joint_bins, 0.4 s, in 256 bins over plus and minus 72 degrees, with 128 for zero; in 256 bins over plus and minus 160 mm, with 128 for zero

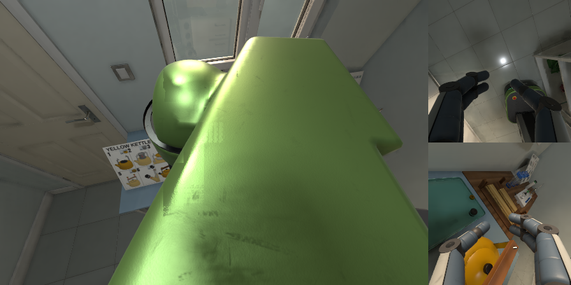R joints 71 -14 131 -17 -86 97, 61 -605 231, -71 -49 -51, -68 29 68, 32, tips 0 -25 145, 12 24 147, -12 24 147. L joints 13 26 65 39 -101 69, 623 266 73, 10 -2 -99, -18 -98 0, 36, tips 0 27 146, 12 -26 147, -12 -26 147. Torso joints 682. Base. Head -85 57. Camera 39 -71 895, 5 -55 -83, -100 -9 0

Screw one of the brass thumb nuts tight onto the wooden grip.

125 126 126 124 128 103 66 128 128 128 128 128 128 128 128 128 128 128 128 128 128 128 72 128 128 128 128 128 128 128 128 128 128 128 128 128 128 128
